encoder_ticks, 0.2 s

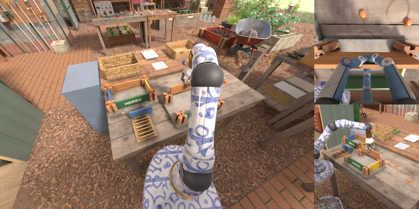R joints 5 34 -13 70 10 71 84, 611 -111 150, 9 2 -100, -19 -98 -4, 5, tips 0 -4 146, 5 4 145, -17 11 146. Torso joints 482. Base. Camera 17 146 642, 64 -4 -77, -7 -100 0
2102,2435,1906,2848,2160,2861,3000,5,0,-4,146,5,4,145,-17,11,146,482,0,0,2048

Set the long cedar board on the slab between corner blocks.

2102,2446,1907,2876,2163,2824,2995,19,0,17,131,-20,-12,124,11,-6,126,482,0,0,2048
